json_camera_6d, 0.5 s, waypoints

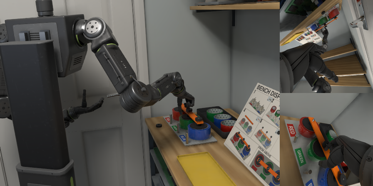R 216 87 1508, 7 96 27, 72 -23 65, 24, tips 12 12 104, 14 61 105, 6 36 62, -8 34 55, -18 33 50. L -227 12 1531, 39 -91 -9, -90 -40 15, 81, tips 13 10 103, 18 -89 104, 3 -90 105, -11 -90 102, -24 -88 86. Base. Camera 607, -7 -96 -27
{"right": {"position": [0.216, 0.087, 1.508], "rotation": [-0.686, -0.150, 0.712, 0.725, -0.230, 0.650], "gripper": 0.024, "thumb": [0.012, 0.012, 0.104], "index": [0.014, 0.061, 0.105], "middle": [0.006, 0.036, 0.062], "ring": [-0.008, 0.034, 0.055], "little": [-0.018, 0.033, 0.050]}, "left": {"position": [-0.227, 0.012, 1.531], "rotation": [0.171, -0.024, 0.985, -0.903, -0.404, 0.147], "gripper": 0.081, "thumb": [0.013, 0.010, 0.103], "index": [0.018, -0.089, 0.104], "middle": [0.003, -0.090, 0.105], "ring": [-0.011, -0.090, 0.102], "little": [-0.024, -0.088, 0.086]}, "base": [0.000, 0.000, 0.000]}

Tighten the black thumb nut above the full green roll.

{"right": {"position": [0.208, 0.085, 1.518], "rotation": [-0.693, -0.146, 0.706, 0.718, -0.230, 0.657], "gripper": 0.027, "thumb": [0.012, 0.012, 0.104], "index": [0.013, 0.070, 0.106], "middle": [0.006, 0.036, 0.062], "ring": [-0.008, 0.034, 0.056], "little": [-0.018, 0.033, 0.050]}, "left": {"position": [-0.227, 0.012, 1.531], "rotation": [0.171, -0.019, 0.985, -0.901, -0.408, 0.148], "gripper": 0.081, "thumb": [0.013, 0.010, 0.103], "index": [0.018, -0.089, 0.104], "middle": [0.003, -0.090, 0.105], "ring": [-0.011, -0.090, 0.102], "little": [-0.024, -0.088, 0.086]}, "base": [0.000, 0.000, -0.001]}
